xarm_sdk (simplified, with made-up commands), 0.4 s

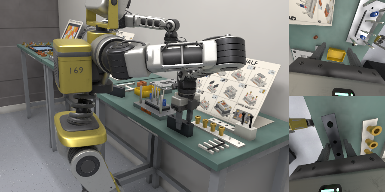R 329 -140 37, 0 0 -100, 96 27 0, 44. L 441 220 176, 0 0 -100, -98 -22 0, 68. Base. Camera -222 -1011 488, 38 87 -32, 92 -39 4
right.set_servo_cartesian([329.1, -139.9, 36.9, 179.8, -0.1, 105.6])
right.set_gripper_position(337)
left.set_servo_cartesian([440.5, 220.1, 176.1, 180.0, -0.2, -77.3])
left.set_gripper_position(524)
base.move(0.0, 0.0, 0.0)

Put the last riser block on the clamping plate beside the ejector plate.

right.set_servo_cartesian([329.2, -139.9, 36.8, 179.7, -0.1, 105.6])
right.set_gripper_position(121)
left.set_servo_cartesian([440.5, 220.2, 176.0, 180.1, -0.3, -77.2])
base.move(0.2, 0.0, 0.0)
